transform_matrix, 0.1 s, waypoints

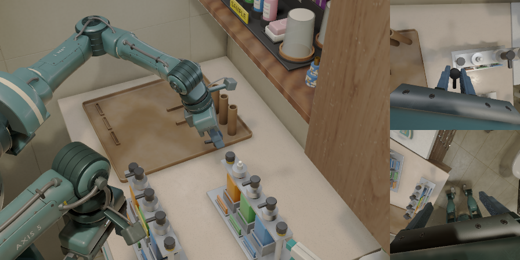R 416 -9 353, 0 0 -100, 0 -100 0, 110. L 425 487 186, 33 16 -93, 47 -88 1, 23. Base. Camera 750 -380 1063, -30 67 -67, 92 39 -2
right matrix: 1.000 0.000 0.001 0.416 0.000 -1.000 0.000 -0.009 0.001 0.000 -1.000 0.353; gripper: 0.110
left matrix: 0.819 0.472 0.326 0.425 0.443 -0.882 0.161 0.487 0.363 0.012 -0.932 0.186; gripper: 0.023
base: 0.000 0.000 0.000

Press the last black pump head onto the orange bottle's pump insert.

right matrix: 1.000 0.000 0.000 0.416 0.000 -1.000 0.001 -0.009 0.000 -0.001 -1.000 0.353
left matrix: 0.742 0.600 0.299 0.493 0.560 -0.800 0.216 0.455 0.369 0.007 -0.929 0.196; gripper: 0.014
